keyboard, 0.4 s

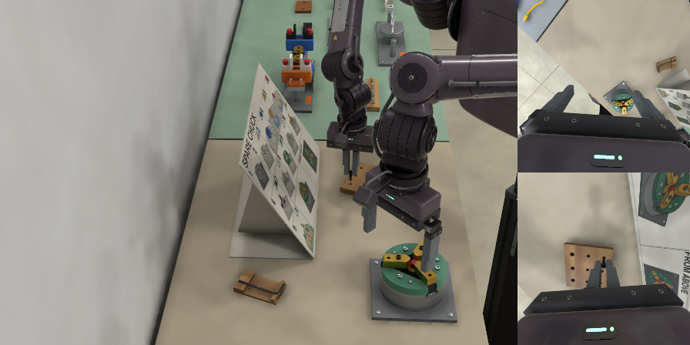R 167 1098 1429, 0 100 0, -96 0 29, 9. L 174 794 841, 0 100 0, -63 0 78, 110. Base. Camera 1161, -3 61 79, 100 5 0

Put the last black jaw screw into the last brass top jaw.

R> r32 s46 q12 x8
